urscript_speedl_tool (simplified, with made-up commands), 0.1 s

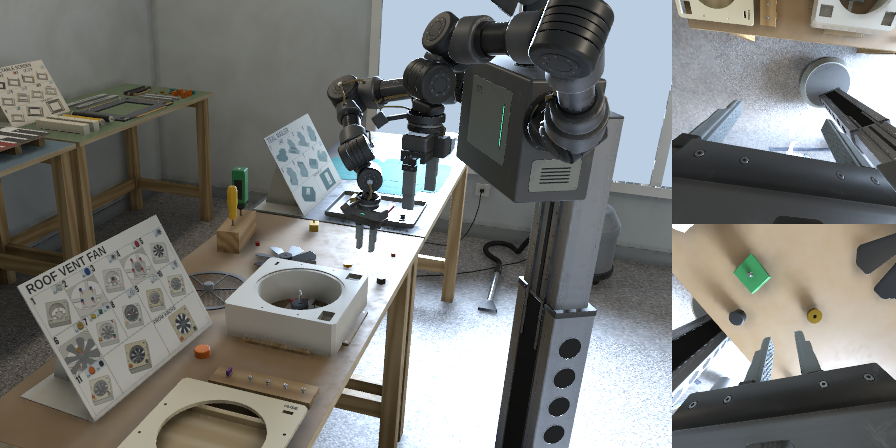R 110 796 1804, -1 100 0, -82 0 57, 30. L 169 422 1206, 0 100 0, 44 0 90, 110. Base. Camera 878, 1 38 93, 100 -3 0

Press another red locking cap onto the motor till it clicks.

right: speedl(in_tool([-0.262, -0.007, 0.046, -0.02, 0.02, 0.46]), a=5)
right: rq_move(186)
left: speedl(in_tool([0.000, 0.000, 0.000, 0.00, 0.00, 0.00]), a=5)
left: rq_move(0)
set_base([0.000, 0.000, 0.00])
